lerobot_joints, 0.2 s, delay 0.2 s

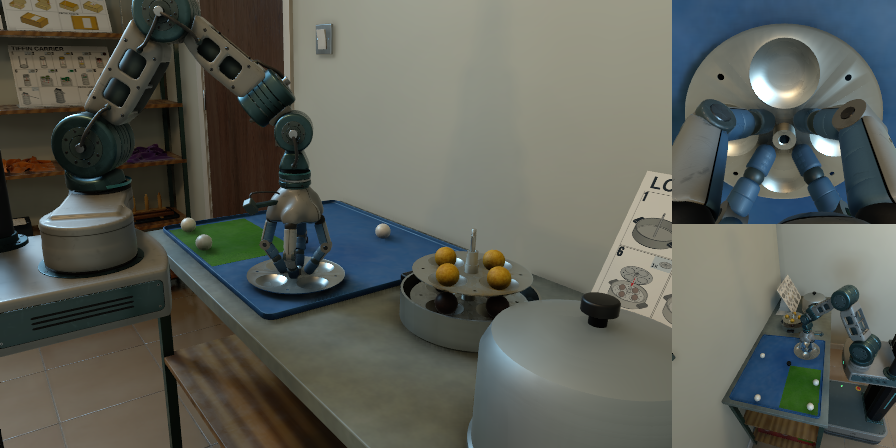R joints -71 104 26 114 0 40 -81, 417 -34 854, 0 1 -100, 66 75 0, 30, tips 0 -25 157, 25 0 158, 0 25 157, -25 0 157. Torso joints 582. Base. Camera -79 -905 1243, 54 79 -29, 83 -56 1
{"j1.pos": -71.3, "j2.pos": 103.9, "j3.pos": 26.3, "j4.pos": 113.9, "j5.pos": -0.4, "j6.pos": 40.0, "j7.pos": -81.3, "grip.pos": 19, "thumb_x.pos": 0.0, "thumb_y.pos": -24.6, "thumb_z.pos": 157.2, "index_x.pos": 25.4, "index_y.pos": 0.0, "index_z.pos": 157.7, "middle_x.pos": 0.0, "middle_y.pos": 24.5, "middle_z.pos": 157.2, "ring_x.pos": -25.0, "ring_y.pos": 0.0, "ring_z.pos": 157.0, "t1.pos": 581.6, "forward.pos": 0.0, "left.pos": 0.0, "turn_left.pos": 0.0}

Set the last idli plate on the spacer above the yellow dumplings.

{"j1.pos": -71.4, "j2.pos": 103.9, "j3.pos": 26.2, "j4.pos": 114.0, "j5.pos": -0.4, "j6.pos": 39.9, "j7.pos": -81.2, "grip.pos": 13, "thumb_x.pos": 0.0, "thumb_y.pos": -18.4, "thumb_z.pos": 157.3, "index_x.pos": 19.1, "index_y.pos": 0.0, "index_z.pos": 157.3, "middle_x.pos": 0.0, "middle_y.pos": 18.7, "middle_z.pos": 157.3, "ring_x.pos": -19.8, "ring_y.pos": 0.0, "ring_z.pos": 157.0, "t1.pos": 581.6, "forward.pos": 0.0, "left.pos": 0.0, "turn_left.pos": 0.0}
